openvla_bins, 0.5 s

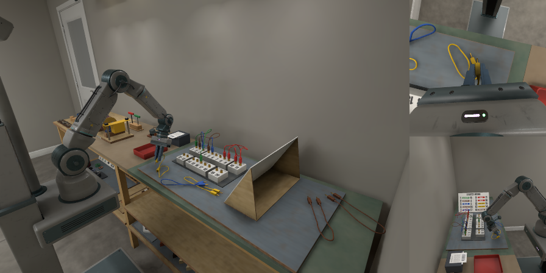R -266 124 1229, -20 98 -3, -89 -17 41, 12. Base. Camera 629, -4 -93 -36

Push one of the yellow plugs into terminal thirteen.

153 111 130 188 163 110 0 128 128 128
